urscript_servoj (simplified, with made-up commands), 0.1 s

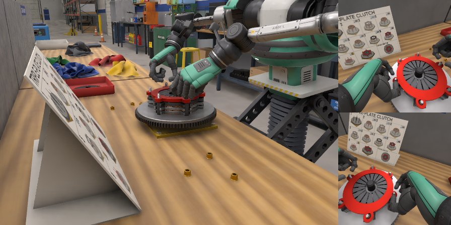R joints 84 65 -84 133 51 -56 86, 451 -82 114, -1 44 -90, 100 1 -1, 10, tips 17 27 106, 18 60 106, 6 43 73, -10 40 65, -21 39 59. L joints 108 64 -110 133 50 -48 96, 449 82 111, -1 -45 -89, -100 -1 1, 9, tips 17 -31 107, 18 -66 107, 6 -44 74, -10 -40 66, -21 -39 60. Torso joints 231. Base. Camera 796 820 342, -35 -88 -32, -93 37 -1
right: servoj([1.4592, 1.1341, -1.4625, 2.3186, 0.8854, -0.9692, 1.4960])
right: rq_move(228)
right: set_thumb([0.017, 0.027, 0.106])
right: set_index([0.018, 0.060, 0.106])
right: set_middle([0.006, 0.043, 0.073])
right: set_ring([-0.010, 0.040, 0.065])
right: set_little([-0.021, 0.039, 0.059])
left: servoj([1.8926, 1.1189, -1.9259, 2.3284, 0.8779, -0.8300, 1.6673])
left: rq_move(230)
left: set_thumb([0.017, -0.031, 0.107])
left: set_index([0.018, -0.066, 0.107])
left: set_middle([0.006, -0.044, 0.074])
left: set_ring([-0.010, -0.040, 0.066])
left: set_little([-0.021, -0.039, 0.060])
set_torso([0.231])
set_base([0.000, 0.000, 0.0000])

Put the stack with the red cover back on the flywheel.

right: rq_move(238)
right: set_thumb([0.017, 0.028, 0.106])
right: set_index([0.018, 0.058, 0.108])
right: set_middle([0.006, 0.044, 0.075])
right: set_ring([-0.010, 0.040, 0.066])
left: rq_move(237)
left: set_thumb([0.017, -0.033, 0.106])
left: set_middle([0.006, -0.044, 0.073])
set_base([0.000, 0.000, -0.0001])
